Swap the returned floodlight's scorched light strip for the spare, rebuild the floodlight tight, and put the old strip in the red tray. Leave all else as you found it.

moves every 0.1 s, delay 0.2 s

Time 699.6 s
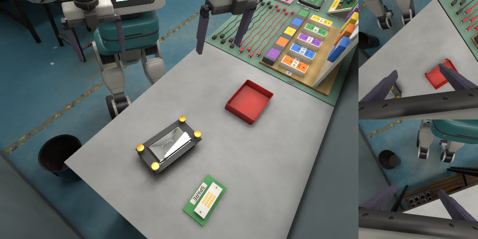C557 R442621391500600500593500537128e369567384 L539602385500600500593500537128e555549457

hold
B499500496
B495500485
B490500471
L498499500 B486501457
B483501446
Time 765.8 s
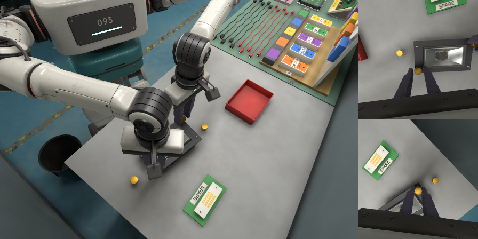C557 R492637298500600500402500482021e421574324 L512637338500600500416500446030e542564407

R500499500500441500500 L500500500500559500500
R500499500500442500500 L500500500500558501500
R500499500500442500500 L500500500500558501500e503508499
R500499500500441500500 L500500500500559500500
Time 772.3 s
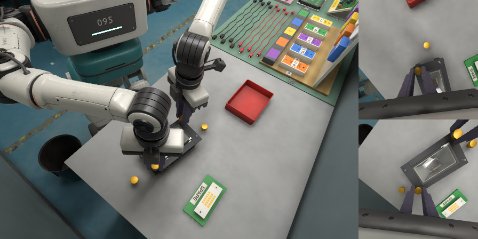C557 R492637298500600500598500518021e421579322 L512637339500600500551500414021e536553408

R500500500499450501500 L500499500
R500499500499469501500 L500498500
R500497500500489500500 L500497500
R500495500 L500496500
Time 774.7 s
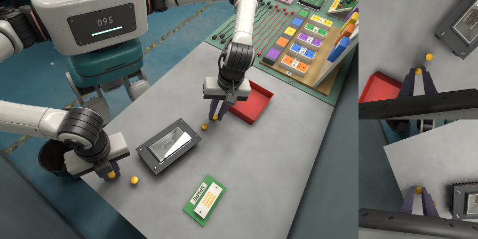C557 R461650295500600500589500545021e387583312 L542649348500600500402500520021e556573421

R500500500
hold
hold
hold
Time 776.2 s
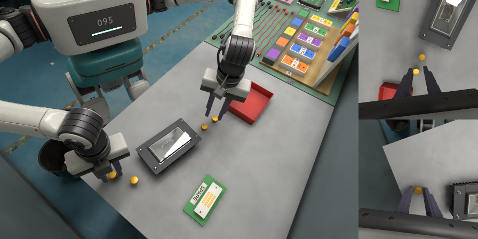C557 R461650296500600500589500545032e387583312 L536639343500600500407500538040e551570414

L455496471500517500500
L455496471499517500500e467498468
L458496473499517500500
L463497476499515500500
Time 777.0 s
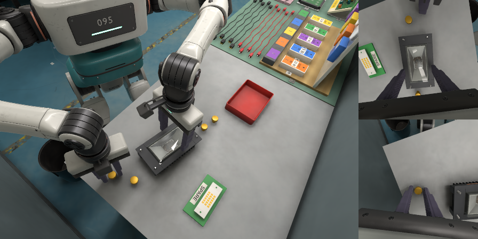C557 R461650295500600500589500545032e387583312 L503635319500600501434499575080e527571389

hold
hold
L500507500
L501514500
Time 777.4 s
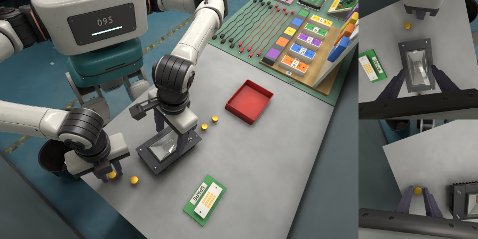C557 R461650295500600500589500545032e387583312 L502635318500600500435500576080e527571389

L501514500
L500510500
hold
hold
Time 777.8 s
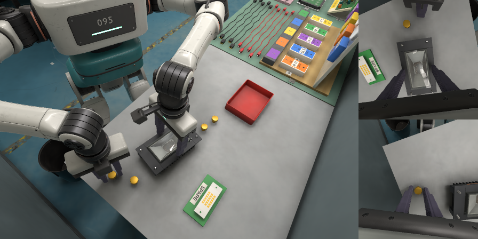C557 R461650295500600500589500545032e387583312 L502641318500600500435500576080e528573389

L500500500500500500480
hold
hold
hold
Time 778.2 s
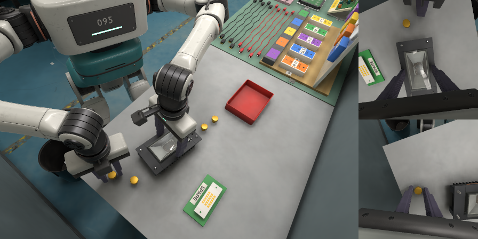C557 R461650295500600500589500545032e387583312 L502641318500600500435500576076e528573389

hold
hold
L500500500500500500494
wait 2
L500495500
L500487501
L500476501
R500499500 L500468502
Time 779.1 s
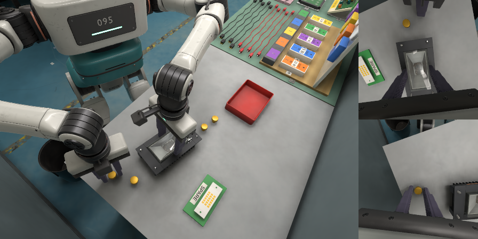C557 R461650295500600500589500545032e387583312 L502640318500600500435500576064e528572389

R500494500 L500472511
R501487500 L501482521
R505478500500503500500 L502497534
R512474499500508500540 L502509544e531492528
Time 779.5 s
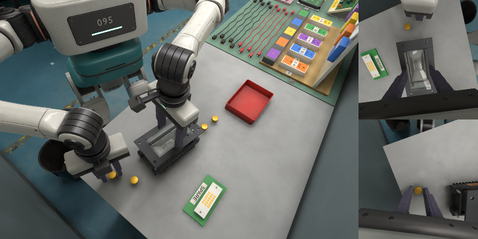C557 R461648295500600500589500545032e387582312 L502628322500600500435500576064e530566393

R526478498500518500500 L502515549
R538487500500528500500 L502517550
R547494504500536500500 L502519546
R550498510500541500500 L502521540
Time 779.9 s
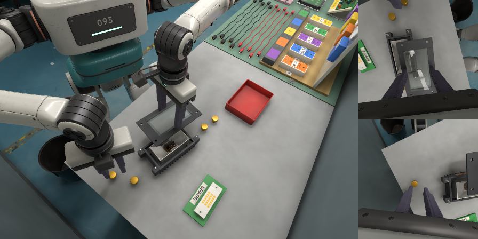C557 R469638295500600500597500526047e399578314 L501632341500600499435501576064e543564407

R549499519499543500500 L501525528
R545499528499543500500 L500529516
R539499533499540499500 L500527507
R531500534500535499500e523493514 L500521502e502506498
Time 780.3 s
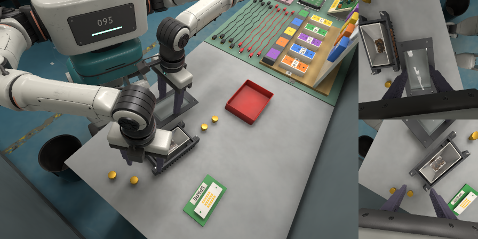C557 R492637305499600500590501457072e420577322 L501644356500600500435500576064e549568413

R521500528500526499500 L500513500
R512499519500517499500 L499506500500501500516
R505499509500508499500 L500502500
R502500503 L500501500500500500500
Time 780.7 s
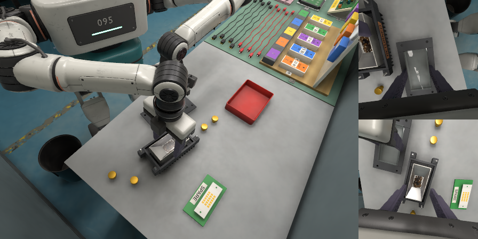C557 R501637317500600500568500426072e427574327 L501651357500600500435500576064e550570413

hold
hold
hold
hold
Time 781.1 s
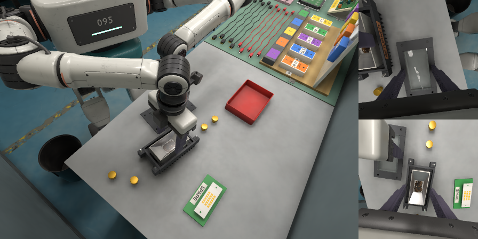C557 R502637318500600500564500424072e427574327 L501651357500600500435500576080e550570413

hold
R500507499
R500513499
R500514499
R500510500
R500505500
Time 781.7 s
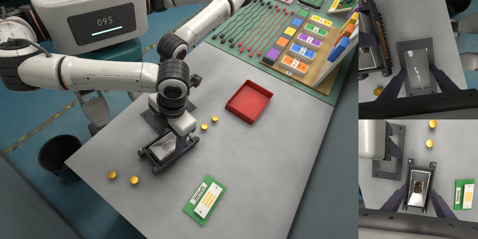C557 R502640318500600500565500424072e427576326 L501651357500600500435500576080e550571413

hold
R500500500
R500500500500500501480
hold
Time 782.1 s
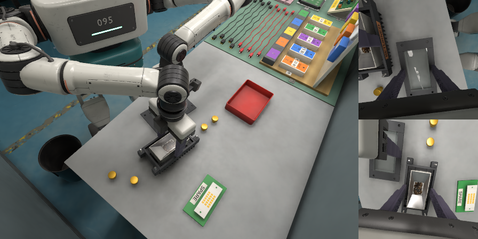C557 R502642318500600500565500424072e427577326 L501651357500600500435500576080e550570413

R500500500500500500500
hold
hold
hold
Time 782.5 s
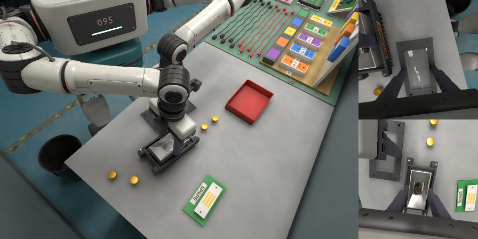C557 R502642318500600500565500424055e427577326 L501651357500600500435500576080e550570413

R500493500500500500496
R500485500
R500473500
R497466499
R488469494
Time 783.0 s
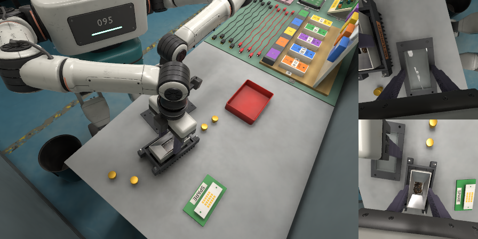C557 R502638318500600500565500424055e428574327 L501651357500600500435500576080e550570413

R476480488 L500499500
R463495484 L500494500
R452506485 L500488500
R447511493 L501480499
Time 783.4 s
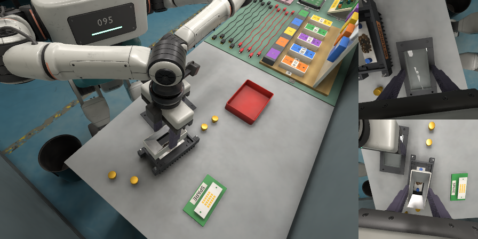C557 R495627314500600499565499424055e418570324 L501651357500600500435500576080e550570413

R446513503 L505474496500500500460
R449513515e447501492 L513475490500500500460
R455515522e454500497 L520482482500500500460
R468521520e467505498 L523490472
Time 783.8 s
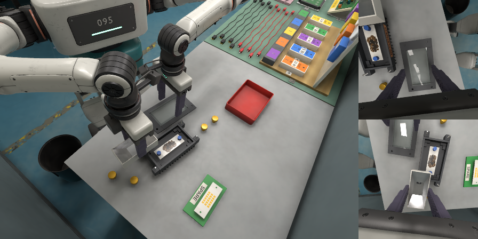C557 R472632311501600499565499424055e394571316 L503641356500600500436500576080e550567415

R480527515 L522496463500500500461
R490529508 L513500456
R497526502 L502501454
R500517500 L492503460
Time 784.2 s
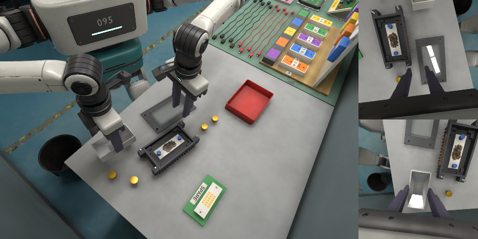C557 R459642318500600499565500424055e384574314 L513637343499600500435499576025e546569408

R501509500500500500517 L488505468
L490507480499500499500
R500501500 L494507490
L498504496
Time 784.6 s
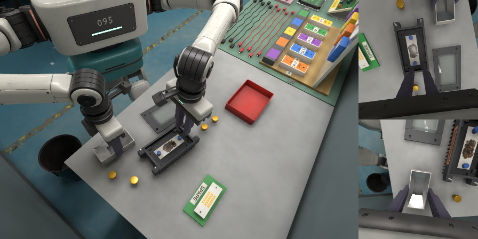C557 R459648318500600500564500424055e384577313 L511639327499600501436499576025e537572396

hold
hold
L500500500
hold
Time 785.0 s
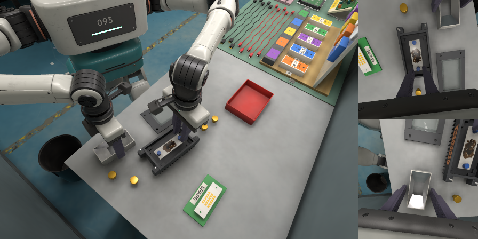C557 R459648318500600500564500424072e384577313 L510640325500600500435500576025e536572395

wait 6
L500506500
R500499500 L500512500
R500493500 L500512500
R501485500501500499500 L500508500500500500475e500500500
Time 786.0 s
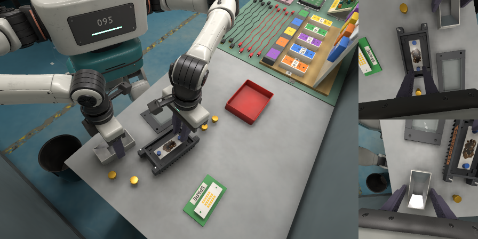C557 R458648318500600500564500424072e384577313 L510643325500600500435500576025e537574395

R505477500502500497500 L500505500
R512473500504500494503
R528481500511500486500
R545491501518500477500
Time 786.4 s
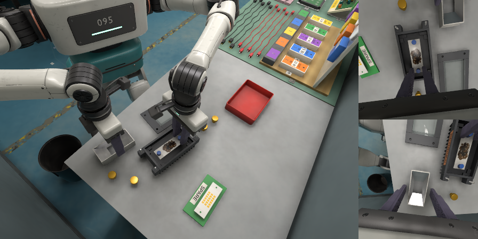C557 R460640319503600502564500424072e383574314 L510645325500600500435500576012e537574395

R557500500522500471500
R564503500524500467500
R563503499525500466500
R557502498523501468500
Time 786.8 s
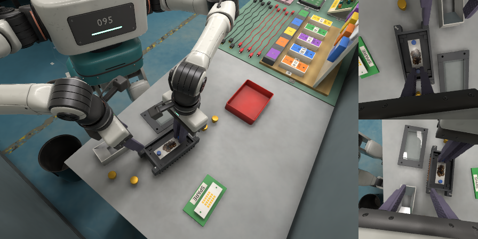C557 R481637320535588531565501424075e384589311 L510645325500600500436500576012e537574395

R543502497517501476500e514539501
R528502498511501484500
R514503499505501492500
R504508500
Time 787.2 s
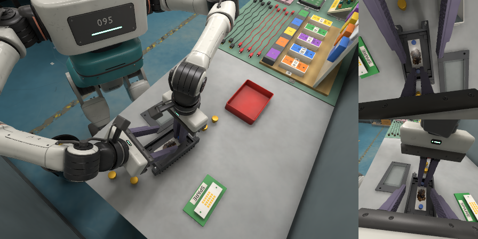C557 R502638320564555554565500424075e390606311 L510645325500600500435500576012e537574395

R501511501500500499500
R500513501
R500511500
R499514500
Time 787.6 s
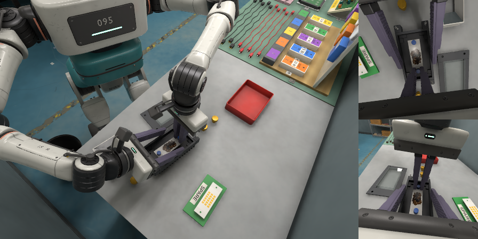C557 R504641321566550556564500424075e390609312 L510645325500600500435500576012e537574395

hold
hold
R499516499
R499517499 L500500500
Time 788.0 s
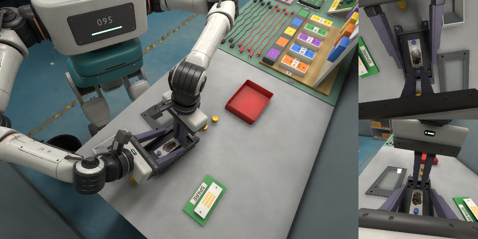C557 R505641321567548557564500423075e390610312 L510645325500600500435500576012e537574395

L500497500
L500494500
L500490500
L500486500
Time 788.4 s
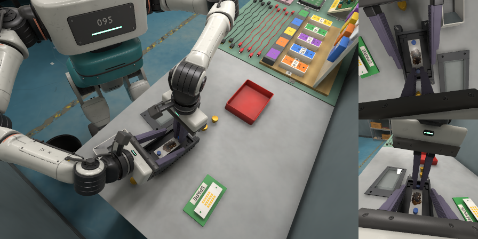C557 R505641320568547557564500423075e390611312 L510645325500600500435500576012e537574395

L500482499
L500491499
L500498499
hold
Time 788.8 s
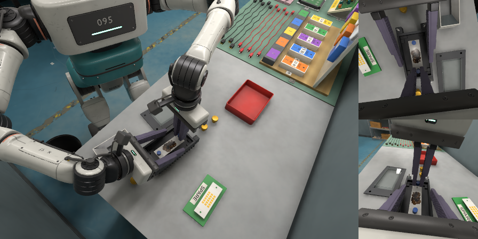C557 R505641320568547556564499423075e390611312 L510640325500600500435500576012e536572396

hold
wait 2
L501501499
L501502498
hold
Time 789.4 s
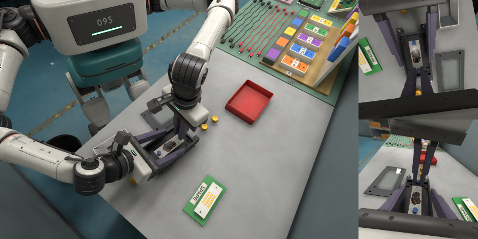C557 R505641320568547556564499423075e390611312 L510640325500600500435500576012e536572396

hold
hold
R497509502 L504498500
R497502501498499505500 L510495500
R495493500494499510500 L522494500
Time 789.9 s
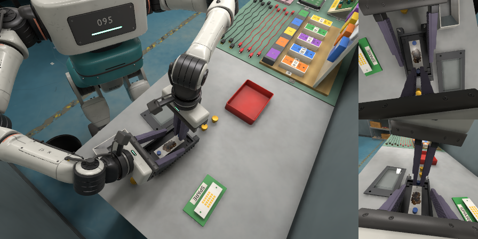C557 R505641320568548556564499423075e390611312 L511640325500600500435500576012e536572396

R493486498489499517460 L535494501
R490491494480499527460 L546497502
R485503489473500535460 L551502502
R482508486470500539460 L548507502
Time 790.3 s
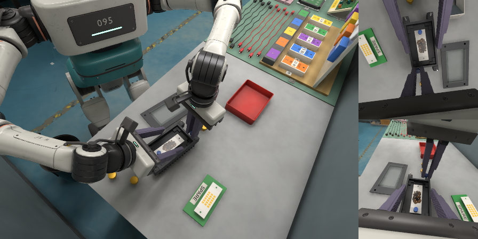C557 R502638319553572546565500424071e395596311 L524637326500600500435500576012e541572400

R481507485471500538475 L539512501
R485504488478501530500 L526520501
R490502492485501519500e532481517 L514527500
R495501496493500509500e516489510 L504527499
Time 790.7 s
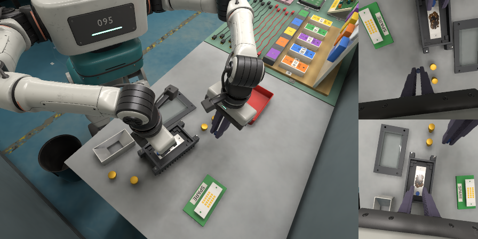C557 R495640313508599507564500423025e416576320 L542643328499600500435499576012e545577403

R498500499498499503500e506498503 L500523500
L500515500
R500501500500500500500 L500507500500500500513
hold
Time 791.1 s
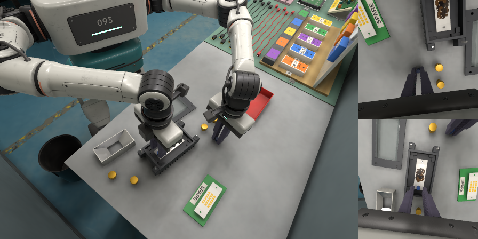C557 R494640311500600500565500424025e419574323 L543653328500600500436500576012e547581403

hold
L500502500
hold
hold
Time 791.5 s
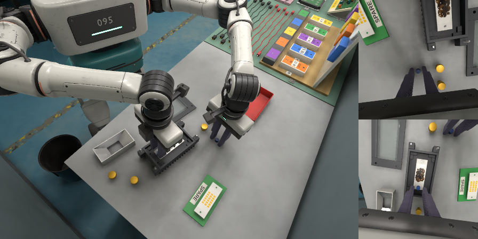C557 R494640311500600500564500424025e419574323 L543653328500600500436500576025e547581403

hold
hold
L499499500
L499498501
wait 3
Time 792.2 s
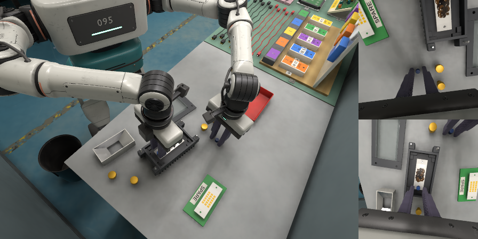C557 R494640311500600500564500424025e419574323 L542653328500600500436500576025e547581403

R501507500
R501512501
R500512501 L500495500
R500508500500500500475 L500488500
R500505500 L499478499499500501500
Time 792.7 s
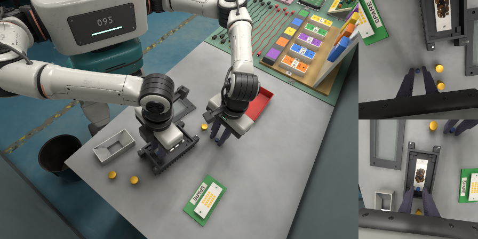C557 R494644312500600500565500424025e420576322 L543653328500600500436500576025e547581403

L495472499498500502540e499486504
L485473497494500508540e505488510
L471479494489500515540
L457488490483500523540
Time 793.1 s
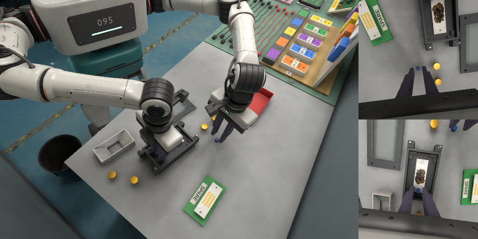C557 R494645312500600500564500424012e420576322 L541643328497600497436500577025e547576406

L446494487478500529538
L441496487476499533500
L441495488476500533500
L449497489478500529500
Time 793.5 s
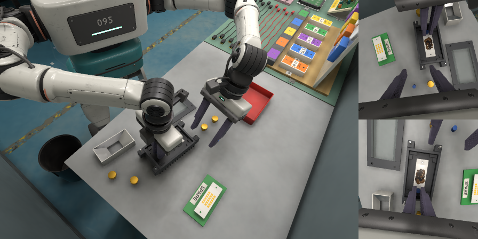C557 R494645312500600500564500424012e420576322 L521638322464588469435501576075e558586419

L460500492482499524500
L475503495489499516500
L488505497494500508500
L495507499
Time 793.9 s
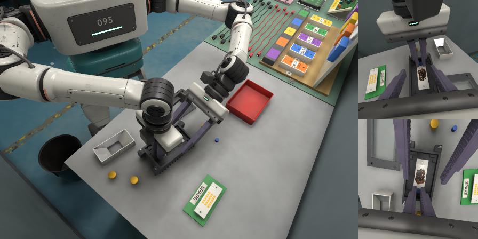C557 R494645312500600500564500424012e420576322 L501637317437555445435500576075e562602427

L498509500
L500511500
L500513500500500501500e500503501
L500512500e500503501
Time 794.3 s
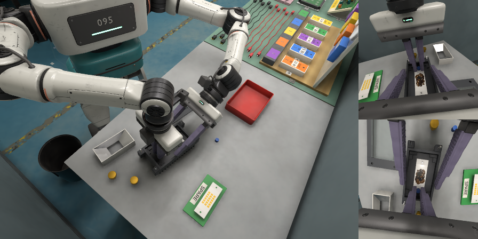C557 R494645312500600500564500424012e420576322 L499641316435550443435500576075e561605427

L501514501
L501515502
hold
L500515502
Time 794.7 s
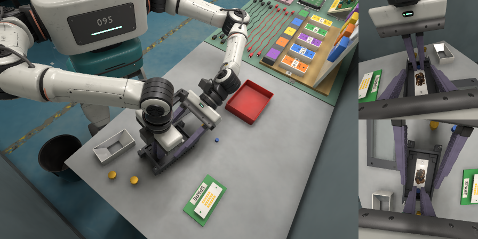C557 R494645312500600500564500424012e420576322 L499641316434547442434500575075e561606428

hold
hold
L500517502
L500519502
R500497500
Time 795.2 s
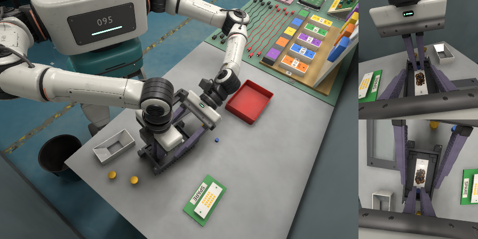C557 R494645312500600500564500424012e420577322 L499641316433547442434500575075e561607428

R500494500
R500490500
R500486500
R500490499
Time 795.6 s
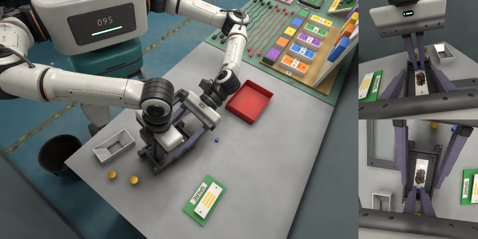C557 R494643312500600500564500424012e420576322 L499641315434546441434501575075e561607428

R501494499
R501496499
hold
hold
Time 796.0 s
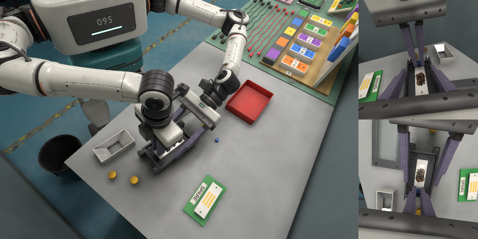C557 R494640312500600500565500424012e420574323 L499641315434546441434501575075e561607428

hold
hold
hold
R501502498
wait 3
R496498499 L500512503
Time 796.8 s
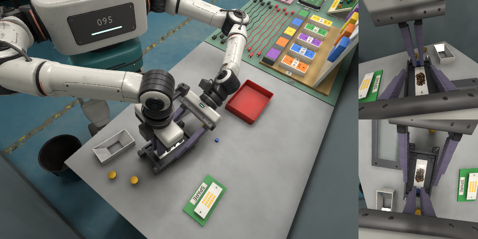C557 R494640312500600500564500424012e420574323 L499641315434546441434501575075e561607428

R490496499 L500505503505501495500
R478494498 L499498503510501490500
R466495498 L499493503515501483471
R454497497e453491490 L500495502521501473500
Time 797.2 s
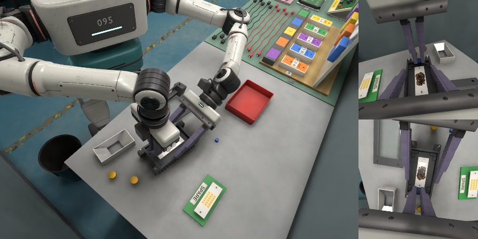C557 R489638311500600500565500424012e414573321 L499641316437554445434500575075e561602426

R448501497501499500500 L504503502527500464500
R448502497 L506507503529500461500
R452503498 L507506504528500462500
R465502499 L506503504521499471500
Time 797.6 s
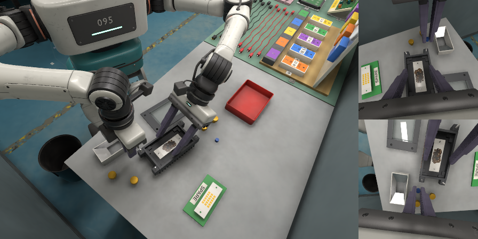C557 R468638308501600500565499424012e392571315 L500641317470592476435499576046e547578404

R478501499500500501500 L503500502513499481500
R491500500 L502501501507500490500
hold
R500501500
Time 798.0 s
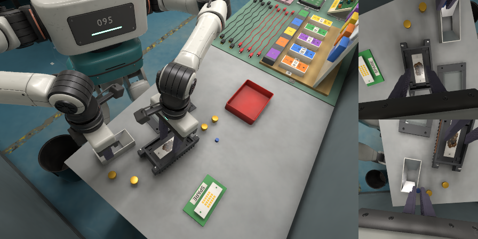C557 R457638307500600500565500424012e382572315 L502641318500600500434500576046e528572389

hold
L500500500
hold
R500499500
R500499501
